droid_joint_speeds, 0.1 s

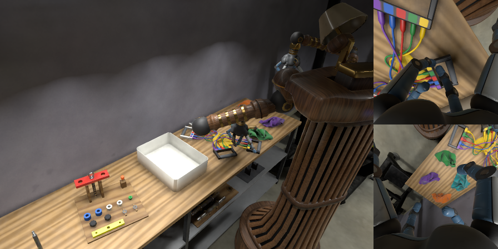R joints 42 103 -69 120 112 -101 55, 518 -106 504, 0 0 -100, 89 46 0, 163, tips 0 -148 155, 80 0 179, 0 35 132, -80 0 179. L joints 81 71 -122 142 53 -85 94, 380 276 80, 2 -2 -100, -89 -46 -1, 163, tips 0 149 154, 12 0 179, 0 -34 132, -12 0 179. Torso joints 400. Base. Camera -903 1095 1170, 80 -26 -54, -28 -96 5

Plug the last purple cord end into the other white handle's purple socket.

[0.00, 0.00, 0.00, 0.00, 0.00, 0.00, 0.00, 0.17, 0.000, 0.000, 0.000, 0.000, 0.000, 0.000, 0.000, 0.000, 0.000, 0.000, 0.000, 0.000, 0.27, 0.19, -0.02, -0.05, 0.06, 0.09, -0.24, 0.16, 0.000, 0.000, 0.000, 0.000, 0.000, 0.000, 0.000, 0.000, 0.000, 0.000, 0.000, 0.000, 0.001, 0.000, 0.000, 0.00]
